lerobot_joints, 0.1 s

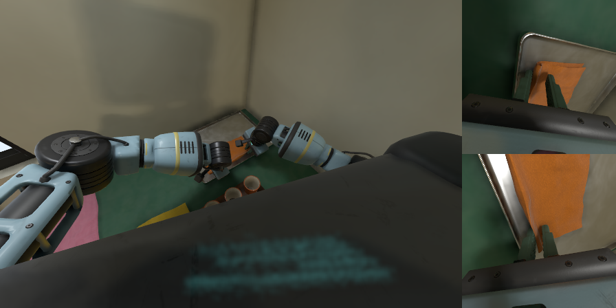R joints 48 38 -49 96 41 -76 -65, 514 -229 25, 33 10 -94, 90 28 35, 13. L joints 92 -4 -116 80 -119 70 24, 457 -47 25, 34 10 -93, 89 28 36, 26. Torso joints 494. Base. Camera 115 -21 608, 56 -17 -81, -29 -96 0
{"right_j1.pos": 48.2, "right_j2.pos": 37.6, "right_j3.pos": -49.2, "right_j4.pos": 96.3, "right_j5.pos": 40.8, "right_j6.pos": -75.5, "right_j7.pos": -64.7, "right_grip.pos": 12, "left_j1.pos": 92.5, "left_j2.pos": -3.5, "left_j3.pos": -116.1, "left_j4.pos": 80.2, "left_j5.pos": -118.8, "left_j6.pos": 69.9, "left_j7.pos": 23.9, "left_grip.pos": 23, "t1.pos": 493.7, "forward.pos": 0.0, "left.pos": 0.0, "turn_left.pos": 0.0}

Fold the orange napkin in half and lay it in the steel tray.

{"right_j1.pos": 48.2, "right_j2.pos": 37.6, "right_j3.pos": -49.3, "right_j4.pos": 96.3, "right_j5.pos": 40.8, "right_j6.pos": -75.5, "right_j7.pos": -64.7, "right_grip.pos": 22, "left_j1.pos": 92.5, "left_j2.pos": -3.5, "left_j3.pos": -116.1, "left_j4.pos": 80.3, "left_j5.pos": -118.8, "left_j6.pos": 69.9, "left_j7.pos": 23.9, "left_grip.pos": 24, "t1.pos": 493.7, "forward.pos": -0.1, "left.pos": 0.2, "turn_left.pos": 0.0}
